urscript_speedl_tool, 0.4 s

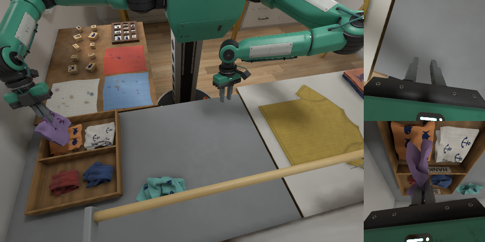R -471 533 330, 18 91 -37, 90 0 44, 3. L 215 595 492, 13 94 -31, -91 -1 -41, 26. Base. Camera 719, 2 85 52, 100 -3 0

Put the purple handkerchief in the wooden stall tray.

speedl(in_tool([0.056, -0.102, 0.029, 0.17, 0.00, 0.37]), a=5) # right
rq_move(242) # right
speedl(in_tool([0.000, 0.000, 0.000, 0.00, 0.00, 0.00]), a=5) # left
rq_move(194) # left
set_base([0.000, 0.000, 0.000])
